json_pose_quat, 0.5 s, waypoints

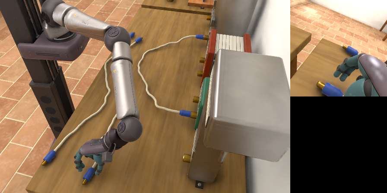R 311 -554 49, -14 -29 -95, -98 19 9, 44, tips 15 18 124, 24 76 125, 6 76 125, -10 40 66, -21 39 59. Base. Camera 544 -916 803, -7 70 -71, 99 10 0
{"arm": {"position": [0.311, -0.554, 0.049], "rotation": [0.151, 0.632, -0.757, 0.068], "gripper": 0.044, "thumb": [0.015, 0.018, 0.124], "index": [0.024, 0.076, 0.125], "middle": [0.006, 0.076, 0.125], "ring": [-0.010, 0.040, 0.066], "little": [-0.021, 0.039, 0.059]}, "base": [0.000, 0.000, 0.000]}

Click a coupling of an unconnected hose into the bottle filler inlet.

{"arm": {"position": [0.304, -0.552, 0.027], "rotation": [0.155, 0.596, -0.786, 0.059], "gripper": 0.032, "thumb": [0.015, 0.023, 0.124], "index": [0.024, 0.070, 0.125], "middle": [0.006, 0.071, 0.125], "little": [-0.021, 0.039, 0.060]}}
